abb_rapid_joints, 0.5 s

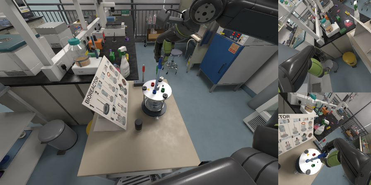R joints 135 57 -106 115 92 -74 49, 455 -211 370, 3 0 -100, 99 16 3, 11, tips 15 34 124, 24 60 125, 6 60 126, -11 43 56, -22 42 51. L joints 94 69 -42 102 81 -109 27, 424 386 425, 0 1 -100, -100 0 0, 32, tips 15 -23 124, 21 -71 125, 4 -70 125, -12 -71 121, -27 -72 109. Torso joints 463. Base. Head -15 46. Camera 100 -20 582, 67 -18 -72, -26 -97 0
T_ROB_R: MoveAbsJ [134.9,57.2,-105.8,114.9,92.1,-74.5,49.4], vmax, fine, tool0;
T_ROB_R: g_MoveTo 11.2;
T_ROB_R: Set_thumb [15.2,33.9,124.2];
T_ROB_R: Set_index [23.9,60.1,124.8];
T_ROB_R: Set_middle [5.6,60.0,125.7];
T_ROB_R: Set_ring [-10.5,43.1,55.7];
T_ROB_R: Set_little [-22.1,41.9,50.8];
T_ROB_L: MoveAbsJ [94.2,68.6,-42.3,102.3,81.4,-108.7,26.8], vmax, fine, tool0;
T_ROB_L: g_MoveTo 31.9;
T_ROB_L: Set_thumb [14.9,-23.3,124.1];
T_ROB_L: Set_index [20.7,-70.5,125.5];
T_ROB_L: Set_middle [4.0,-70.0,125.0];
T_ROB_L: Set_ring [-12.2,-70.7,121.1];
T_ROB_L: Set_little [-27.3,-72.5,108.9];
Set_torso [462.6];
Set_base [0.0,0.0,0.0];
Set_head [-14.9,46.0];

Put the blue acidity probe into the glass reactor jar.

T_ROB_R: MoveAbsJ [133.3,57.6,-106.4,116.1,90.1,-73.1,50.5], vmax, fine, tool0;
T_ROB_R: g_MoveTo 0.0;
T_ROB_R: Set_thumb [15.2,45.2,121.0];
T_ROB_R: Set_index [23.3,57.0,123.8];
T_ROB_R: Set_middle [5.4,52.0,122.5];
T_ROB_R: Set_ring [-10.8,43.5,55.5];
T_ROB_R: Set_little [-21.6,41.8,50.7];
T_ROB_L: g_MoveTo 32.0;
T_ROB_L: Set_thumb [15.5,-23.7,124.0];
T_ROB_L: Set_little [-27.3,-72.6,108.9];
Set_base [0.0,0.1,0.0];
Set_head [-14.7,46.0];
